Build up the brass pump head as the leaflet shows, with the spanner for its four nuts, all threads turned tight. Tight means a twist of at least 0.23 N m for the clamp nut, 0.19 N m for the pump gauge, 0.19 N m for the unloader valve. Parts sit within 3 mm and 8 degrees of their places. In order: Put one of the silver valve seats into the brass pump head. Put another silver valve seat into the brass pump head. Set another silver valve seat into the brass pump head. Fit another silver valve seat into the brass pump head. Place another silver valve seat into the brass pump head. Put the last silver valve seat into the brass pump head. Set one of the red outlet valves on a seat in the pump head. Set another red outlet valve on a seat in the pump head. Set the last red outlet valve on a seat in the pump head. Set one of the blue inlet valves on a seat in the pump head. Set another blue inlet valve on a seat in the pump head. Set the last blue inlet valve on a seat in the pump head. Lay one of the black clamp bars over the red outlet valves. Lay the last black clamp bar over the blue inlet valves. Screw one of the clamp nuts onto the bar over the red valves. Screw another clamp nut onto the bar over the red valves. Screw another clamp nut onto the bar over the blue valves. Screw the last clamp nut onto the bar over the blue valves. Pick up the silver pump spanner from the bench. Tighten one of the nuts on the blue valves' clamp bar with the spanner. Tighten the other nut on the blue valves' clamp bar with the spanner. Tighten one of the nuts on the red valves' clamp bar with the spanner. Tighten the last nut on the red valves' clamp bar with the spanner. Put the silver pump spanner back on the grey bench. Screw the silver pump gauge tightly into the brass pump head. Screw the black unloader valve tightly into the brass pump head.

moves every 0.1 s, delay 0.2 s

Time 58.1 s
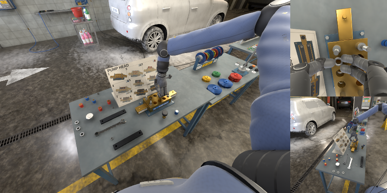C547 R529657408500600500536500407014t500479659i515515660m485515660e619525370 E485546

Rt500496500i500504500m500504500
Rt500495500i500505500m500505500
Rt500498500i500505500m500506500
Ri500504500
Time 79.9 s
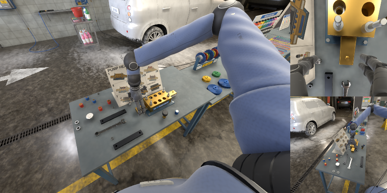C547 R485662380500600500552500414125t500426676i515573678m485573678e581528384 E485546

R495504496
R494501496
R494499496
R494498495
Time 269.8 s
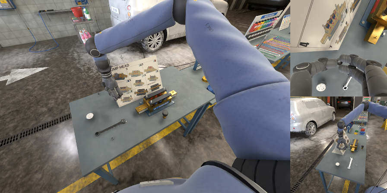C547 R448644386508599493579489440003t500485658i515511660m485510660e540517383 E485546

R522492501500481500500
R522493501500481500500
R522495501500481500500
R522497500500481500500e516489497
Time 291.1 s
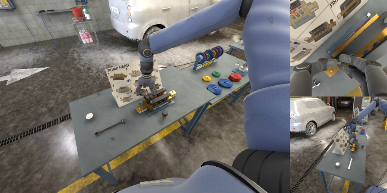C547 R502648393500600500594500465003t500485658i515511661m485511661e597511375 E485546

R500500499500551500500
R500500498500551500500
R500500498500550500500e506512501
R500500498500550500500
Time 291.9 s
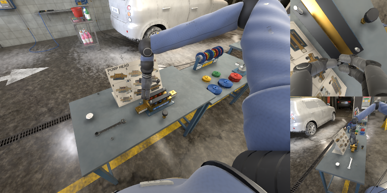C547 R503648393500600500477500403003t500485658i515510661m485511661e601520376 E485546

R499500498500550500500e504512501
R499500498500550500500
R499500498500551500500
R499500498500551500500e503511501
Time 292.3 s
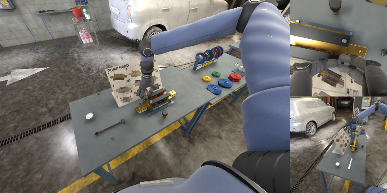C547 R503648393500600500418500443003t500485659i515510661m485511661e602524377 E485546

R498500498500550500500
R498500498500550500500
R498500498500551500500e502511501
R498500498500551500500
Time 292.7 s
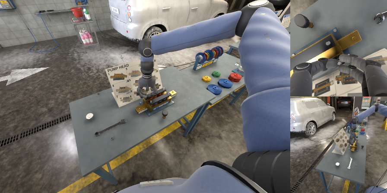C547 R503649393500600500401500512003t500485659i515510661m485511661e604527377 E485546

R498500498500550500500e504507500
R498500498500549500500e502502500
R498500499500544500500e496493500
R498500499500534500500t500504498i500497498m500496498e497493500
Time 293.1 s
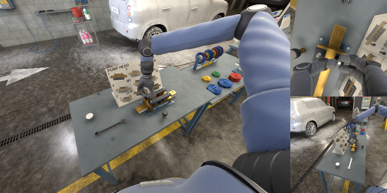C547 R503648392500600500434500575003t500485658i515510661m485511661e604530378 E485546

R498499499500519500500t500501500i500499500m500499500
Rt500499500i500501500m500501500
Rt500497500i500503500m500503500
Rt500496500i500505500m500504500
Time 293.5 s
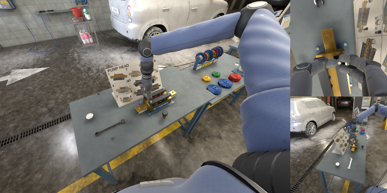C547 R503649392500600500469500595003t500485659i515510661m485511661e603528378 E485546

Rt500495501i500507500m500507500
Rt500496500
Rt500499500
Rm500501499
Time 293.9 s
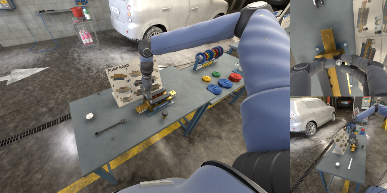C547 R503649392500600500469500595013t500481659i515516661m485516661e603528378 E485546

Rt500501500
Rt500501500i500500499
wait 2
R500498499500486500500
R500497499500470500500e502494498
R500496499501459500500
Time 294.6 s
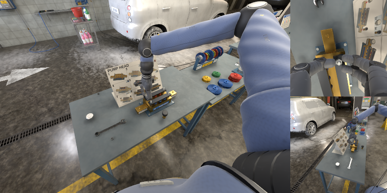C547 R503649392500600500469500595014t500481659i515518660m485517660e603528378 E485546

R500497499501453500500
R499497499500450500500e500492499
R500499500500450500500
R499499500500450500500e498491499
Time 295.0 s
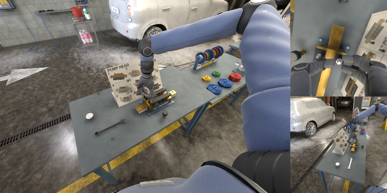C547 R503647392500600500425500566014t500481659i515518660m485518660e603525377 E485546

R499499499500450500500
R499497499500450499500
R500499499500450499500e496493500
R499499500500450500500
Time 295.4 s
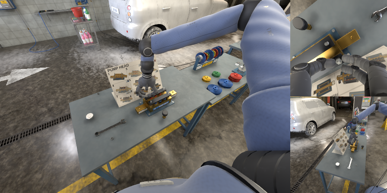C547 R503648393499600500400499500014t500481659i515518660m485518660e602521376 E485546

R499498500500450500500e497492499
R499498499500450500500e497489498
R498498499500449500500
R498499498500449500500
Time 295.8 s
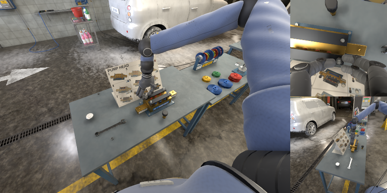C547 R503648393500600500425500434014t500481659i515518660m485518660e600518376 E485546

R499499499501450500500e496492499
R499499499500450500500
R499498499500450500500e496489498
R499498498500450500500
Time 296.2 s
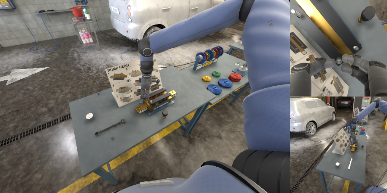C547 R503648393500600500488500401014t500481659i515518660m485518660e598513376 E485546

R498498498500450500500e495491499
R499499498500450500500
R499499499500450501500e495490498
R499499498500450500500
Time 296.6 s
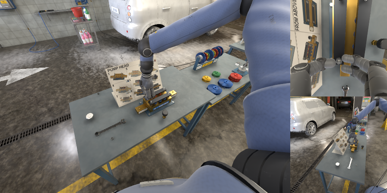C547 R503648393500600500557500418014t500481659i515518660m485518660e595508375 E485546

R499498498500450500500
R499498498500450500500e494490498
R499499498500450501500
R500500498501449500500e493489497
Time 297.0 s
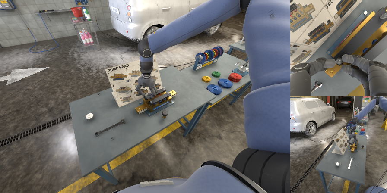C547 R503648393500600500597500476014t500481659i515518660m485518660e592504374 E485546

R500500498501449500500t500501500m500499500
R500499498500453500500t500505500i500495500m500495500e501501500
R499500498500459500500e511518505
R500501499500472500500t500505500m500495500
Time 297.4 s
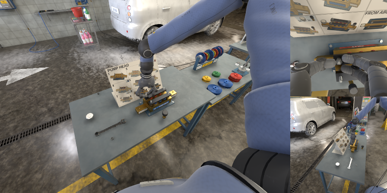C547 R503648392500600500589500546014t500481659i515518660m485517660e589498373 E485546

R500500499500487500500t500504500i500495500m500495500
Rt500499500i500495500m500495500
Ri500495500m500495500
R500500499500510500500t500501499i500500499m500499499
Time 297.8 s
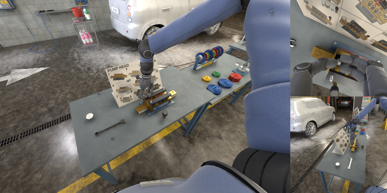C547 R502649392500600500562500579005t500485659i515513660m485512660e591502374 E485546

R499500499500524500500t500504498i500499499m500498498
R499500499500537500500t500505498m500498498
R499499499500545500500t500505498i500498499m500497498
R499499499500550500500
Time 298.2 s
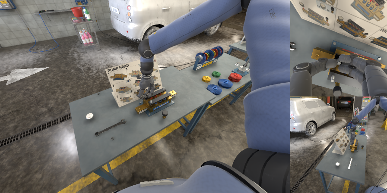C547 R503649392500600500573500569003t500485658i515511660m485511660e593504374 E485546

R500500500500551500500t500505498i500497499m500495498e506512502
R500500499500551500500i500496498m500495497
R500499499500551499500
R500500499500551500500t500506497m500494497
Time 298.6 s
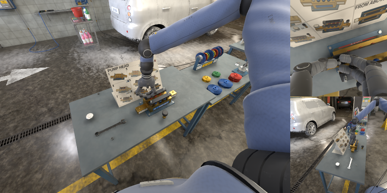C547 R502649392500600500600500508003t500486658i515511660m485511660e595509375 E485546

R500500499500550500500e506513502
R500500499500550500500
R500500499500551500500
R500500499500551500500e506513502
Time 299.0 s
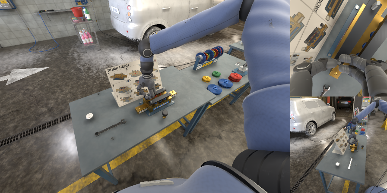C547 R503648393500600500580500440003t500485659i515511660m485511661e598513376 E485546

R500500498500551500500
R500500498500550500500
R500500498500550500500e506511501
R500500498500550500500
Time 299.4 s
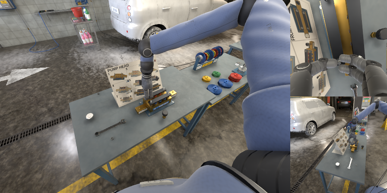C547 R503649393500600500520500402003t500485659i515511660m485511661e600518376 E485546

R500500498500551500500
R499500498500551500500e506511501
R499500498500550500500
R499500498500550500500
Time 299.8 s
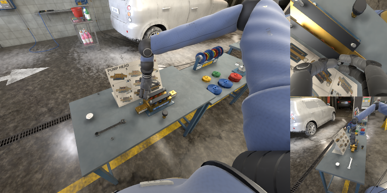C547 R503649393500600500450500413003t500485659i515511660m485511661e602522377 E485546

R499500498500550500500e504511501
R499500498500550500500
R499500498500550500500e502510501
R498499498500550500500
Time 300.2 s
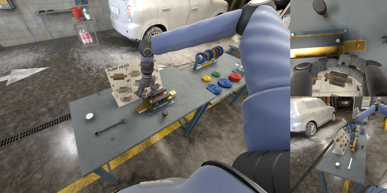C547 R503649393500600500405500468003t500486658i515511660m485511661e603526377 E485546

R498500498500550500500e503510501
R498500498500551500500
R498499499500551500500e505509500
R498499499500549501500e503503499
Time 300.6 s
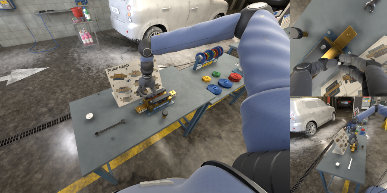C547 R503649392500600500408500538003t500485659i515511660m485511661e604529378 E485546

R498500499500543500500e500490499
R498500499500534500500t500504498i500497498m500496497
R498499499500519500500t500501500i500499500m500499500
Rt500499500i500501500m500501500
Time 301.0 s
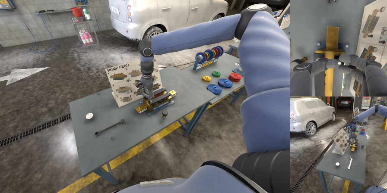C547 R503649392500600500453500588003t500485659i515511660m485511661e604529378 E485546

Rt500497500i500503500m500503500
R499499499t500496500i500505500m500504500
Rt500495500i500505500m500505500
Rt500497500i500505500m500505500
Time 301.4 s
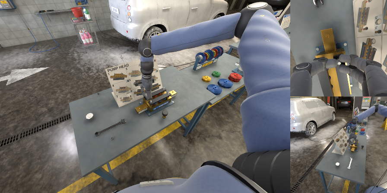C547 R503649392500600500469500595005t500484658i515511660m485511661e604529378 E485546

Rt500499500i500503500
hold
Rt500501500
hold
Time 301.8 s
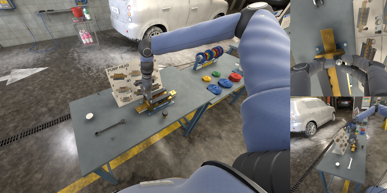C547 R503649392500600500469500595015t500480658i515517660m485517661e604529377 E485546

hold
R499497499500487500500e501495499
R500496499500472500500
R500496499500459500500
R500498499500453500500e499493499
R499498500501451500500
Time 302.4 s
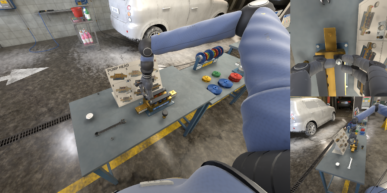C547 R503648392500600500451500587014t500481658i515517660m485518661e604527377 E485546

R499498500501450500500
R500499499500450499500e497494500
R500499499500450500500e495491499
R498498499500450500500
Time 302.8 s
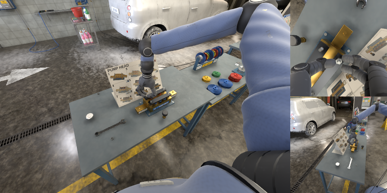C547 R503648393500600500407500536014t500481658i515517660m485518661e603524377 E485546

R499499499500450500500e497492499
R499499500500450500500
R499499500500450500500
R499498499500449500500e496492499
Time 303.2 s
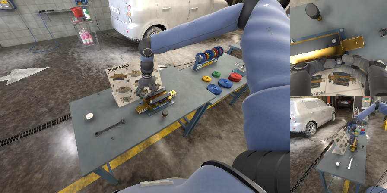C547 R503648393500600500406500466014t500481658i515517660m485518661e601520377 E485546

R499498499501449500500
R498498499501450500500e496489498
R498498499500450500500
R498498499500450500500e494491499
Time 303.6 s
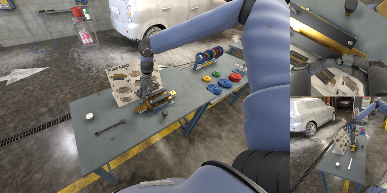C547 R503648393500600500453500412014t500481658i515517660m485518661e599516376 E485546

R499499499500450500500
R499499498500450500500e494491499
R499499498500450500500
R499499498501450500500e494490498
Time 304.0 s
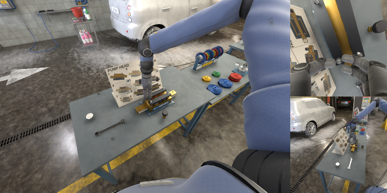C547 R503648393500600500523500403014t500481658i515517660m485518661e597511375 E485546

R499500498501450500500
R499500498500452500500t500505500i500495500m500494499e498498500
R499500498500458500500e504512503
R499500499500468500500i500495500
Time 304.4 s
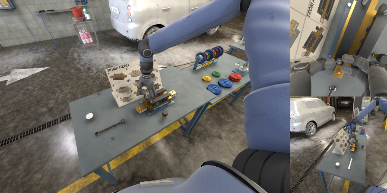C547 R503648393500600500581500442014t500481658i515517660m485518661e594506375 E485546

R500500499500483500500t500504500i500495500m500495500
Rt500499500i500495500m500496500
Rt500498500i500495500m500495500
R500500499500506500500t500500499i500499499m500499499
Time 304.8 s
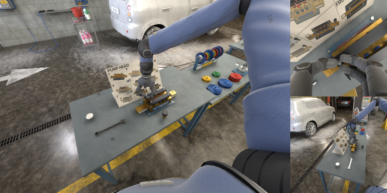C547 R502649393500600500599500484004t500485659i515512660m485512660e594508375 E485546

R499500499500519500500t500504498i500498498m500499498
R499500499500533500500t500505498m500499498
R499499499500544500500t500505498i500498498m500497498e505512502
R500499499500549500500i500497498
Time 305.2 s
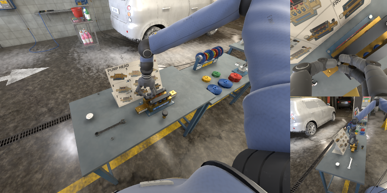C547 R502649393500600500597500474003t500484658i515510660m485511660e595509376 E485546

R500499499500551500500t500505498i500496498m500496498e505513502
R500499499500551500500m500495498
R500499499500551500500e505511501
R500499498500551500500
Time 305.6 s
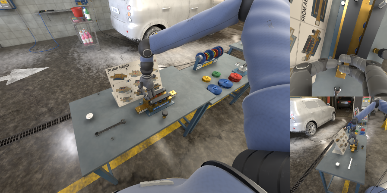C547 R503649393500600500560500420003t500485658i515511660m485511660e598514376 E485546

R499499498500550500500
R499499498500550500500e505513502
R499500498500551500500
R499500498500550500500e500506501
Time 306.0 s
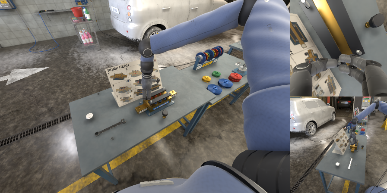C547 R503649393500600500491500400003t500485658i515511660m485511660e600518376 E485546

R499499498500548500500e500501500
R499499498500547500500
R499499498500548500500
R499500498500550500500e503511501
